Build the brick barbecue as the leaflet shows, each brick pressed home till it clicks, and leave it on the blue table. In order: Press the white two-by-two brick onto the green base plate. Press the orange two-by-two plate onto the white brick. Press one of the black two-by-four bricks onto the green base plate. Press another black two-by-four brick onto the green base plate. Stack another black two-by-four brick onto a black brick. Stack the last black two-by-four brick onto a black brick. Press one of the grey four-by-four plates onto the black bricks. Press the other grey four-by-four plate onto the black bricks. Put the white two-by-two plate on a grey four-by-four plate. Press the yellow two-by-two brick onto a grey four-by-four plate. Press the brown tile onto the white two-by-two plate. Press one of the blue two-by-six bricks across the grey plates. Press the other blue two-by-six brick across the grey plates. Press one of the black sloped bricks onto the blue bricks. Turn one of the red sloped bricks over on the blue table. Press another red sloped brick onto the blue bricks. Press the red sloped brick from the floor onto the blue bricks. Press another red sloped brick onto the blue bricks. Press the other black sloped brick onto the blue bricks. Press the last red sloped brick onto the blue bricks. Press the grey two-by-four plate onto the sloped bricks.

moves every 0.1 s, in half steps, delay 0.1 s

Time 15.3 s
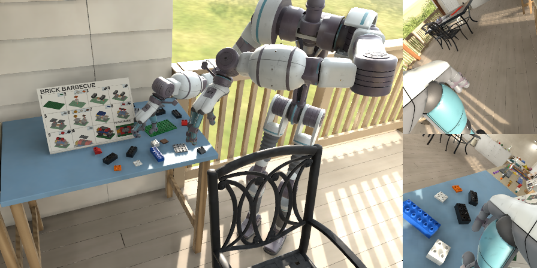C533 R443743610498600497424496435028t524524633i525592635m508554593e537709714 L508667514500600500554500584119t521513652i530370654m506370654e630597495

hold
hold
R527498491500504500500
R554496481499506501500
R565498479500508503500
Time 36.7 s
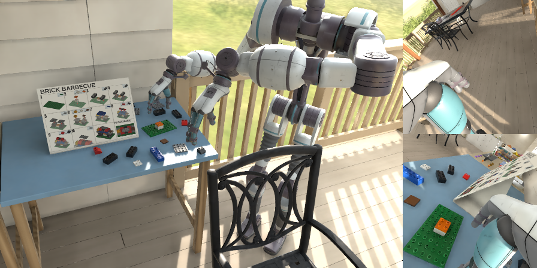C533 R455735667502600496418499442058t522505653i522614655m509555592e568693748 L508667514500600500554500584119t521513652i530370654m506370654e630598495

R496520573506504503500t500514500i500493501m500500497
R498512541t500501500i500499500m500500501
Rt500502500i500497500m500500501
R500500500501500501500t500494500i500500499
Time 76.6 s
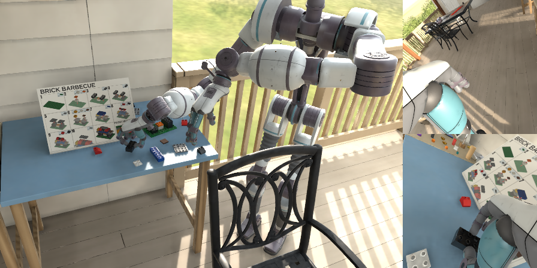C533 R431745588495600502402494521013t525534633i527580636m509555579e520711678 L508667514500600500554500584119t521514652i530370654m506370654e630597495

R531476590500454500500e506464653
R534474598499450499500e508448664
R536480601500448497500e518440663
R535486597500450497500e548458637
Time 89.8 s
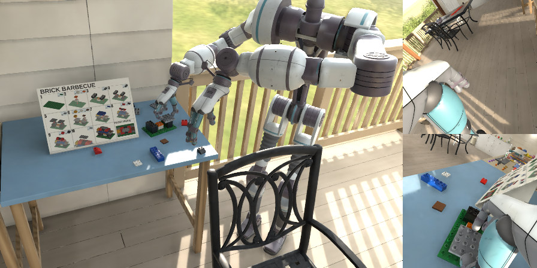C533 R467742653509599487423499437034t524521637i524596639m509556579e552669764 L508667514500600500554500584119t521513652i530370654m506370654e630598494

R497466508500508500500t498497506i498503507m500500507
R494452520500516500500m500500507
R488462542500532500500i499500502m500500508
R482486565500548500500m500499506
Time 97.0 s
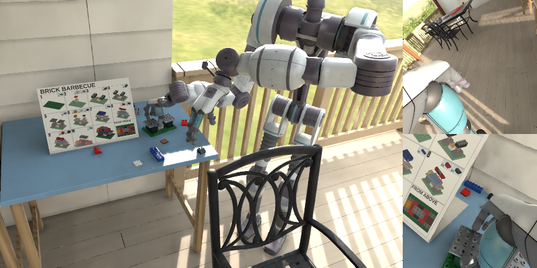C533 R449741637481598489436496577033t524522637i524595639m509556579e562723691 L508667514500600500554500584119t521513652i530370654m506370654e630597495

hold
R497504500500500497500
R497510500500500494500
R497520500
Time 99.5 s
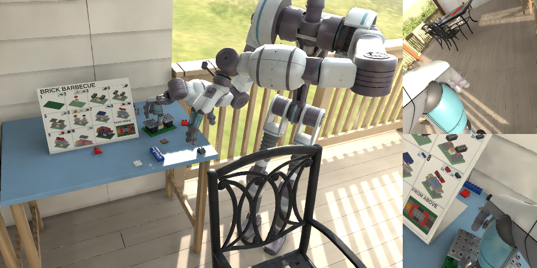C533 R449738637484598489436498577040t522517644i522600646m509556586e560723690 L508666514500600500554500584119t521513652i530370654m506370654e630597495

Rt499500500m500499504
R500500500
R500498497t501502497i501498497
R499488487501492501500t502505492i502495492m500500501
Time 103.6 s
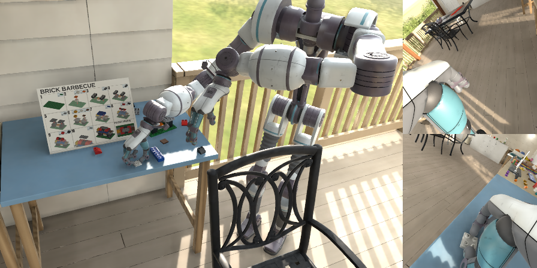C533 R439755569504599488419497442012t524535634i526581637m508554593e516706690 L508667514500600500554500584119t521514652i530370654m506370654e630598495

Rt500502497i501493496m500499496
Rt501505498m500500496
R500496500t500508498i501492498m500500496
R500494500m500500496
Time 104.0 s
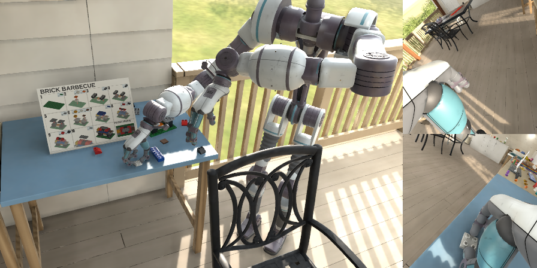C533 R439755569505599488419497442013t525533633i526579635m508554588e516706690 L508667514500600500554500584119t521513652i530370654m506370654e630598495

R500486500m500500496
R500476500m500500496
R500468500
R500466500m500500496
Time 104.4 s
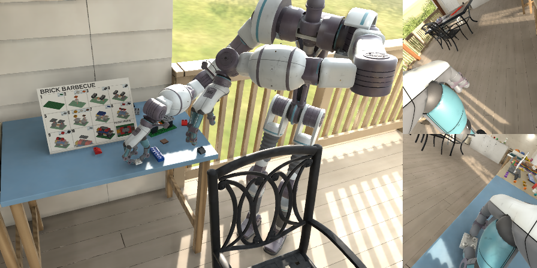C533 R439752569504599488419497442013t525533634i526579636m508554583e515706690 L508667514500600500554500584119t521513652i530370654m506370654e630598495

R500472500
R500486500501500499500
Rm500501498
hold
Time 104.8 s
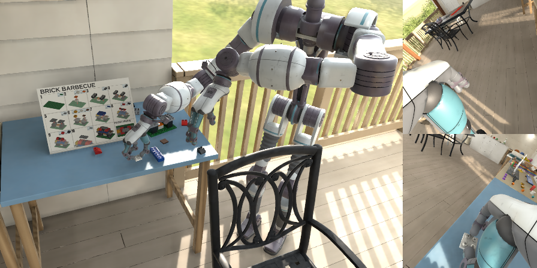C533 R440747569505599488419497442013t525534634i526579636m508554580e514705691 L508667514500600500554500584119t521514652i530370654m506370654e630598495

R497500500
R504494518
R516484548499500499500
R530476580
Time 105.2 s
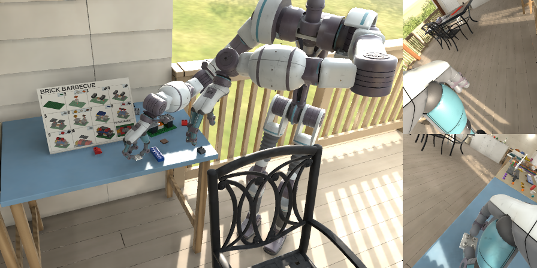C533 R440746571505599489419497442013t525534634i526579636m508555579e513705691 L508667514500600500554500584119t521514652i530370654m506370654e630598495

R535472597499498499500
R536470604499498499500
R535472605497498497500
R536476607
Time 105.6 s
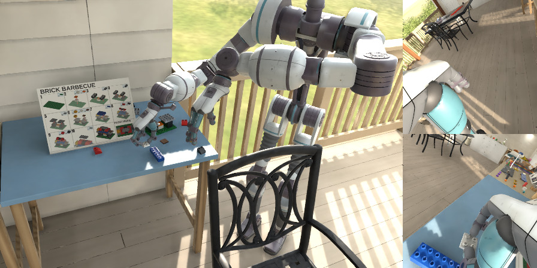C533 R447740590505599487419497441013t525534634i526579636m508555579e519701710 L508666515500600500554500584119t521514652i530370654m506370654e630598495

R536480607499498499500
R536482607499498499500
R538486608499498496500
R538490608499498496500
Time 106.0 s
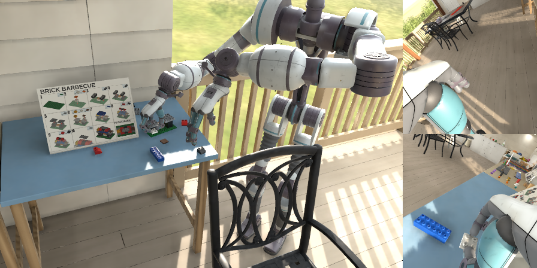C533 R454736612506599485420496441013t525534634i526579636m508555579e528693732 L508667514500600500554500584119t521513652i530370654m506370654e630598494

R538494608
R536498610500498497500
R536500610500498497500
R538504608497498497500
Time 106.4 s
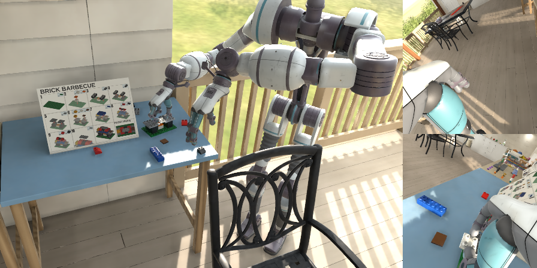C533 R461734634508599485420497440013t525534634i526579636m508555579e543684750 L508667514500600500554500584119t521513652i530370654m506370654e630598494

R538504605
R529514588499498499500
R517526553
R507536521
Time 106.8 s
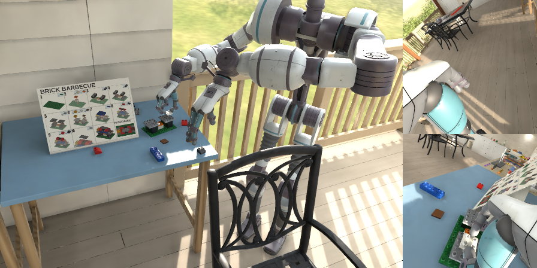C533 R468736654509598483421496439013t525534634i526579636m508555579e559674763 L508666515500600500554500584119t521513652i530370654m506370654e630598494

R500532506
R500522500501500499500
R500510500
hold
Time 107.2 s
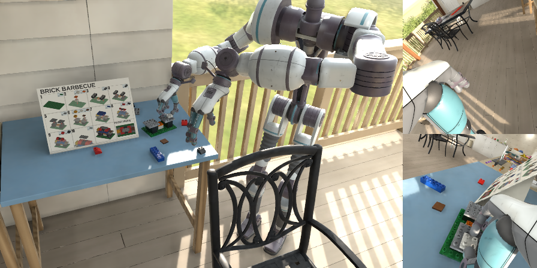C533 R468741655509598483421497438013t525534634i526579636m508555579e561673763 L508667514500600500554500584119t521513652i530370654m506370654e630598495

hold
hold
R501502501499500499500
R501500501
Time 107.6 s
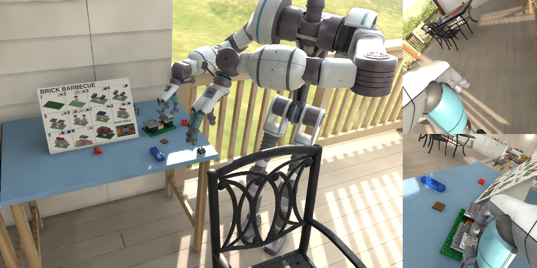C533 R469741655509598483421497438013t525534633i526580636m508555579e560673763 L508667514500600500554500584119t521513652i530370654m506370654e630598495

R501500501499500499500
R503500503
hold
R501502501
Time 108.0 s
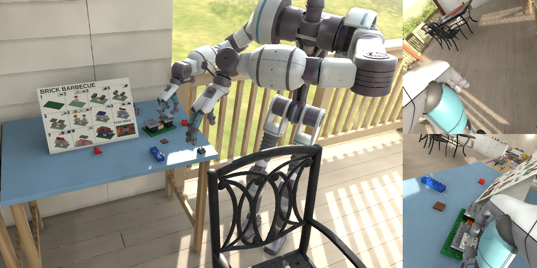C533 R469741656510598483421497438013t525534634i526580636m508555579e561673764 L508667514500600500554500584119t521513652i530370654m506370654e630598494

hold
hold
Rt499504499i501493497
Rt500501499i501497499
Rt500499500i500501500
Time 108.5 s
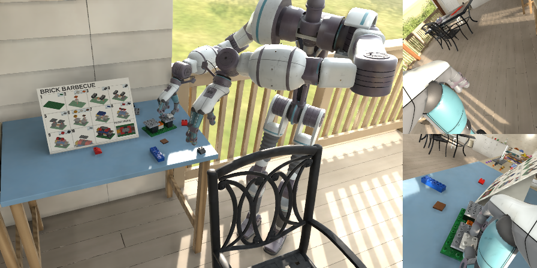C533 R469741656510598483421497438013t525534634i526580636m508555579e561673764 L508667514500600500554500584119t521514652i530370654m506370654e630598495

hold
Rt500499500i500502500
Rt500498500
Rt500497500i499502500
Rt500499500i499503500m500499504
Rt500501500m500500507
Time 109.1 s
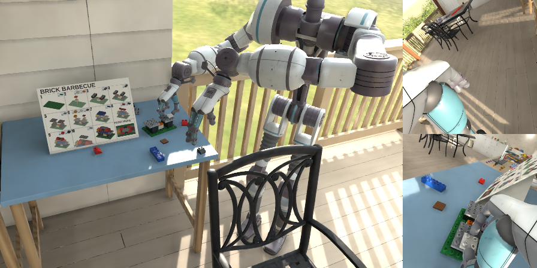C533 R469741656510598483421497438017t525531634i526582636m508555579e561673764 L508667514500600500554500584119t521513652i530370654m506370654e630598495

R500492500m500500507
R500486500i500500499m500500508
R501482499m500500507
R501484499m500500505
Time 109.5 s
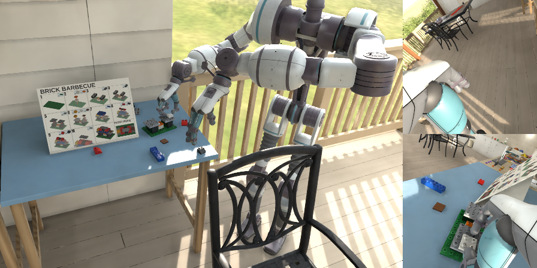C533 R469739656510598483421497438016t525532634i525584635m508555589e561672764 L508667514500600500554500584119t521513652i530370654m506370654e630598495

R500490500t499501500m500500503
hold
hold
hold
R500500497506500506500t500503499i500497500
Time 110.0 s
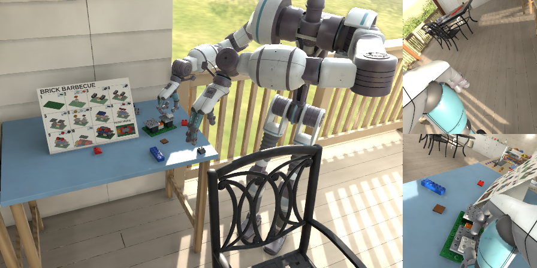C533 R469738655510598483421497438016t524533634i525584635m508555593e561672764 L508667514500600500554500584119t521513652i530370654m506370654e630598495

R500500497513500510500t500505499i500495500
R501500496514500512500t500504500
R501498496514502512500i500495500e507514493
R501500496515502513500t500501500i500495500
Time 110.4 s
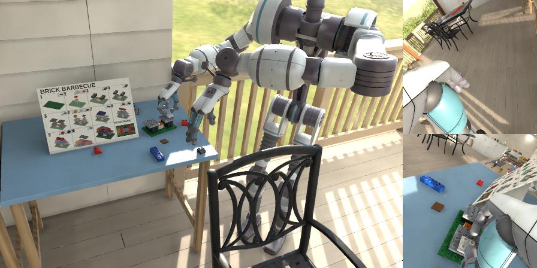C533 R469738655505599489421497438010t524537633i526580635m508554593e561674763 L508667514500600500554500584119t521514652i530370654m506370654e630598495

R499500496514500514500t500502500i500495500
R501510499508500509500t500502500i500495500
R500514500t500503500i500495500
R500516500t500504500i500495500
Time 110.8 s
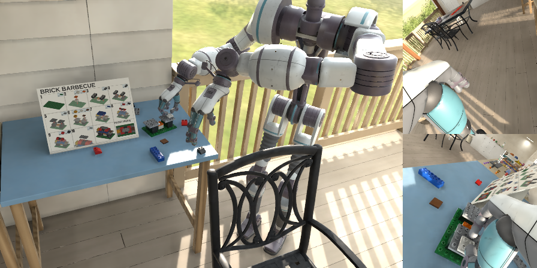C533 R469738655496600497421495438005t524539633i527574635m508554593e563677761 L508667514500600500554500584119t521513652i530370654m506370654e630597495

R500518500t500504500i500498500
R500520500t500503501i500501500
R500518500t500503501
R499502501
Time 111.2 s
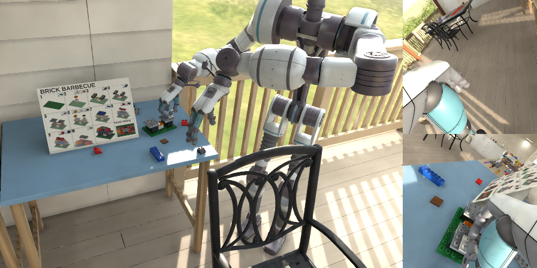C533 R469740655496600497421495438000t524543632i527572636m508555593e563678760 L508667514500600500554500584119t521513652i530370654m506370654e630597495

R497486503
R491466508500500500500t500503501
R490456513t500504500
R493468510t500504500
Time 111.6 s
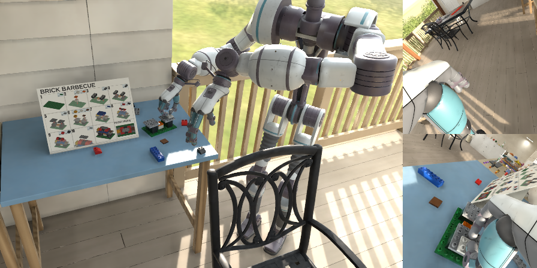C533 R468737656496600497421496439000t524546633i527573636m508555593e563677761 L507667514500600500554500584119t521513652i530370654m506370654e630597495

R499486504t500504500
Rt501500500i501497499
Rt501505497i501491496m500500497
R503502494500498500500t500495500i500499500m500499500
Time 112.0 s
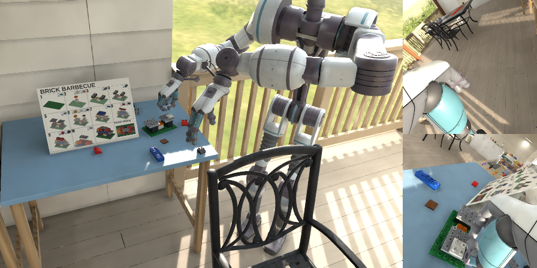C533 R467733657496600497421495439000t524550633i527572636m508555593e562674763 L508667514500600500554500584119t521514652i530370654m506370654e630597495

R525502474500490500500t500491501i499506501m500500501
R548502449500480500500t500488501i499510501
R565504429500474500500t500488500i499511500
R572508419500470500500t500488500i499511500
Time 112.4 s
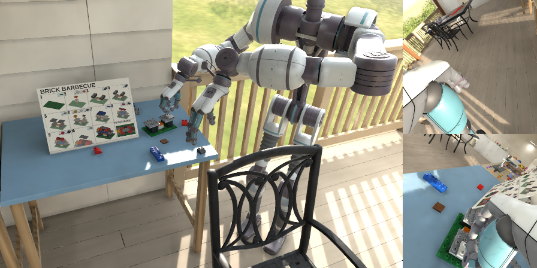C533 R472733652496600497426495433001t524543633i527574635m509554593e561674763 L508667514500600500554500584119t521514652i530370654m506370654e630597495

R574516415500468500500t500491499i498511500
R574520415499468499500t500490502i498510500
R574528418500468497500t500492501i499507500
R571532421500468497500
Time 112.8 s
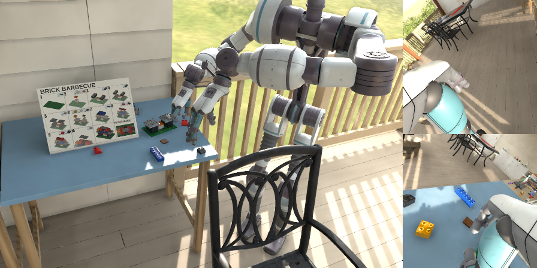C533 R487736635496600497442495419021t524529633i525589635m508555593e554676760 L508667514500600500554500584119t521513652i530370654m506370654e630597495

R562530432499472499500
R548524446499478499500
R527514468499488499500
R510506487
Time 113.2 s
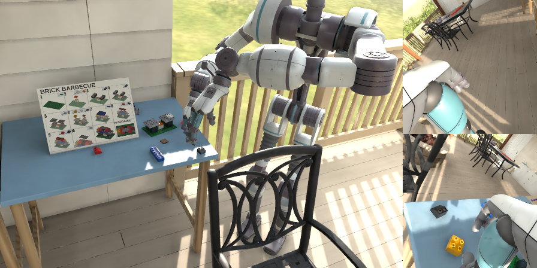C533 R499742621497600497458496409028t524524634i525592635m508555593e546680755 L508667514500600500554500584119t521513652i530370654m506370654e630597495

hold
hold
R501516501499500499500
R501530501
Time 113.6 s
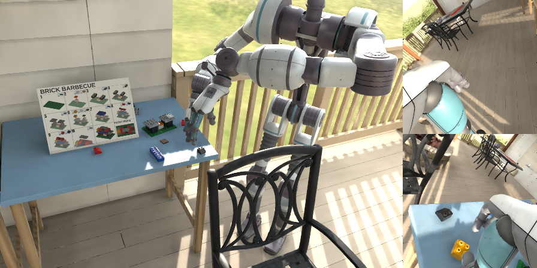C533 R501743620498600496460496408028t524524634i525592635m508555593e545680754 L508667514500600500554500584119t521513652i530370654m506370654e630597495

R500538500
R500534500
R501532501499500499500
R501524501
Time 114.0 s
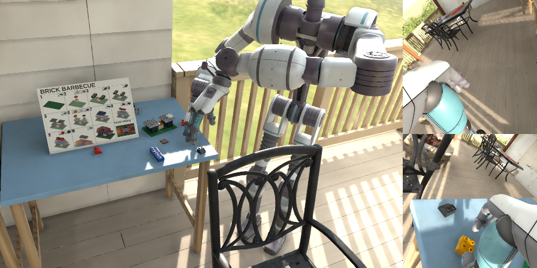C533 R501749620499600496460496408028t524524634i525592635m508555593e547682753 L508667514500600500554500584119t521513652i530370654m506370654e630597495

R500512500
hold
hold
hold
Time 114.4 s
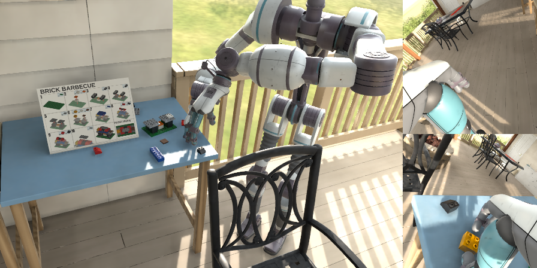C533 R501753620499600495460495408028t524524634i525592635m508555593e548683753 L508667514500600500554500584119t521513652i530370654m506370654e630597495

Rt500503500i500496500
R500502500t500506500i501493500
Rt500509500i501490500
Rt500511500i501490500
Ri501495500
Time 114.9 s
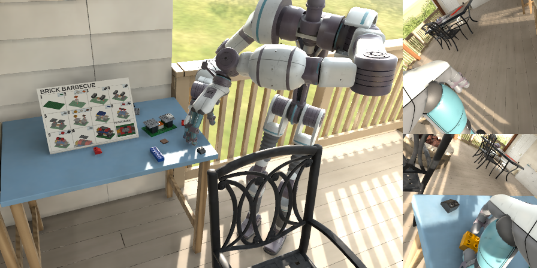C533 R501753620499600495460495408017t524531634i525583635m509555593e548683753 L508667514500600500554500584119t521514652i530370654m506370654e630597495

Rt500498500i500500499
Rt501499498i501494497m500500498
Rt501505496i502489495m500499496
Rt501511495i502487495
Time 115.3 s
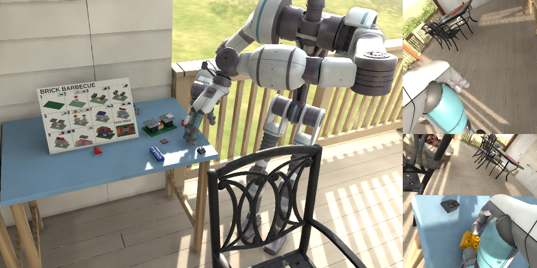C533 R501753620499600495460495408015t524532633i526580634m509555592e548683753 L508667514500600500554500584119t521513652i530370654m506370654e630597495

Rm500500496
R500498500t501513495i503485495m500500496
R500494500m500500496
R500484500m500500496
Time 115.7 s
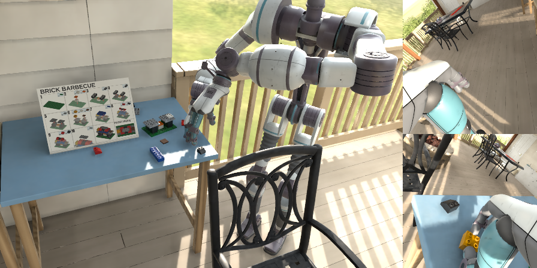C533 R501753620499600495460495408013t525533633i527580635m509554586e548683753 L508667514500600500554500584119t521514652i530370654m506370654e630597495

R500474500m500500496
R500468500
R500466500m500500496
R500474500
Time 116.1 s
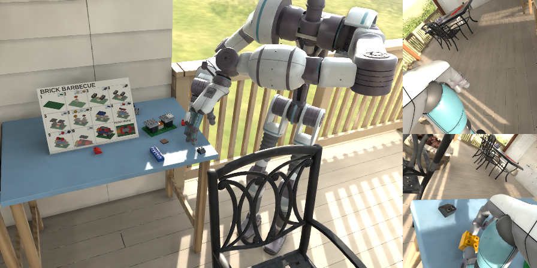C533 R501747620499600495460495408012t525534633i527580636m509554581e546681754 L508667514500600500554500584119t521513652i530370654m506370654e630597495

hold
R499496499i501485493m500502499
hold
hold
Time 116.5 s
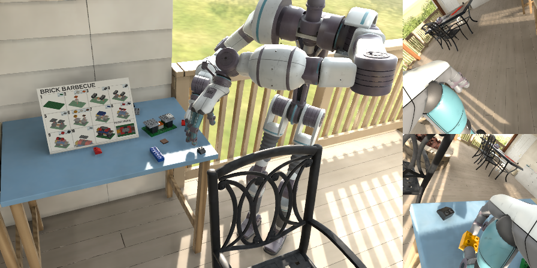C533 R501745620499600495460495408013t525534634i526580636m509555579e546680754 L508667514500600500554500584119t521514652i530370654m506370654e630597495

hold
R470490509500506500500
R442478517500514500500
R418470524500520500500
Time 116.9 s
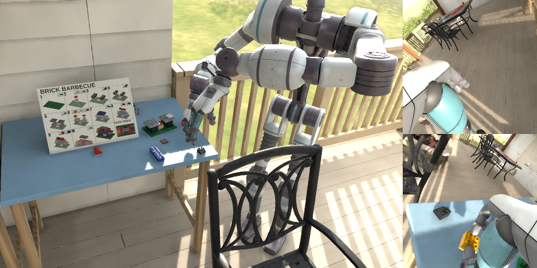C533 R497743621499600496457495410014t525534634i526580636m509556579e545680754 L508667514500600500554500584119t521513652i530370654m506370654e630597495

R410468525499524501500
R405470525500524503500
R405472525501524501500
R403478526501524501500
